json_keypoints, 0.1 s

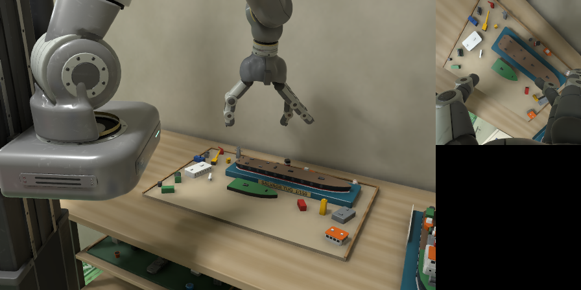R 370 382 208, -3 16 -99, 99 15 -1, 119, tips 0 -74 176, 30 122 160, 0 68 178, -30 124 158. Base. Camera 332 -660 567, -6 92 -39, 100 7 1
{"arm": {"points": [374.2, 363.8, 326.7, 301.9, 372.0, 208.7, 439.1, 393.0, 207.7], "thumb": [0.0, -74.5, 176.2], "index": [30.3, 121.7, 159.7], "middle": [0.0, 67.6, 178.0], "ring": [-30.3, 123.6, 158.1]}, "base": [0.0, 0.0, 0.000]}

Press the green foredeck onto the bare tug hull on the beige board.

{"arm": {"points": [364.7, 364.5, 322.7, 307.8, 389.4, 203.5, 426.8, 366.7, 203.6], "thumb": [0.0, -67.5, 176.2], "index": [30.3, 124.8, 157.2], "middle": [0.0, 54.9, 178.0], "ring": [-30.3, 124.9, 157.2]}, "base": [0.2, 0.0, 0.000]}
